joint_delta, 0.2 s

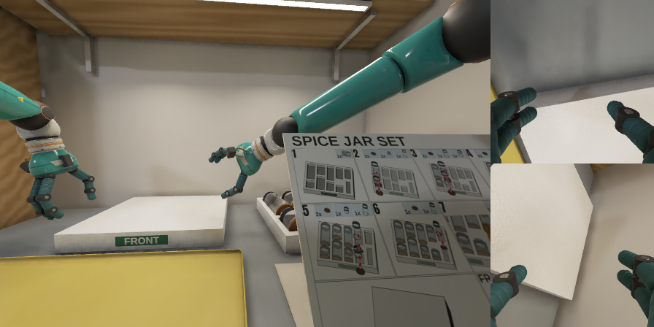R joints 120 56 -108 91 38 -6 80, 680 -9 159, 56 66 -50, 46 25 85, 100, tips 0 -59 145, 12 58 147, -12 58 146. L joints 115 61 -114 43 -44 65 -17, 688 388 92, 17 -18 -97, 96 -19 20, 77, tips 0 47 146, 12 -47 147, -12 -47 146. Torso joints 394. Base. Camera 188 -13 236, 99 -14 -8, -14 -99 0

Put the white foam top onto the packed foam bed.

R507474501473658385416499t500500501i500500500m500500501 L497498500497501500498501t500500500i500500500m500500500 T501 B500500500
